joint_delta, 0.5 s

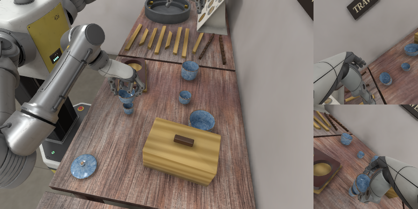R joints 65 67 -35 131 -110 92 -119, 486 -169 112, 3 1 -100, 98 21 3, 57, tips 12 12 134, 26 86 135, 6 86 135, -11 46 61. L joints 99 59 -58 113 80 -97 74, 627 129 306, 0 0 -100, -100 0 0, 104, tips 9 10 133, 25 -112 135, 6 -113 135, -11 -113 131. Torso joints 572. Camera 682 -624 608, -12 64 -76, 98 22 3

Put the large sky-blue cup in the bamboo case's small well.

R658313352495453583694485t501513499i499494499m500493499r500501500 L499501500502500501501500
